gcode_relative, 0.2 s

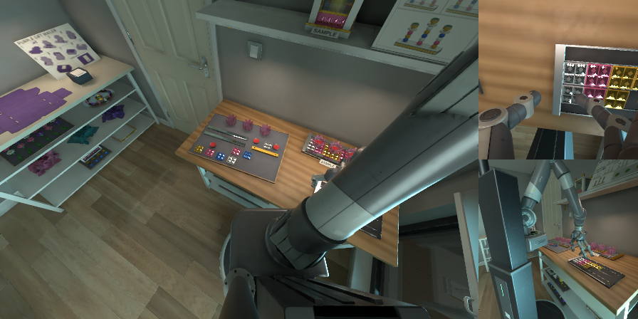R 303 -253 83, 4 9 -100, -46 -88 -10, 57, tips 0 -41 175, 30 124 157, 0 39 178, -30 124 157. Camera 9 157 824, 53 0 -85, 1 -100 0

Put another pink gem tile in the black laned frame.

G91 G1 X28.4 Y37.7 Z0.0 A-0.5 B0.2 C0.8 S57.4
